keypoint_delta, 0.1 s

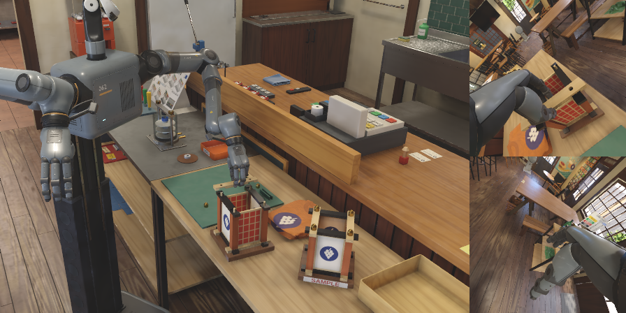R -395 594 1033, 0 100 0, 17 0 -99, 96, tips 17 -13 122, 29 106 123, 6 107 125, -18 107 121. L 20 912 1620, 0 100 -1, -38 1 93, 19, tips 17 -29 124, 25 -65 125, 6 -64 125, -14 -43 57. Base. Camera 1149, 1 45 89, 100 -2 0

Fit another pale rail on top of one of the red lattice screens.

R500500501 L501512492507500485495500512t501488497i500506498m500506498r500500500 B500500500
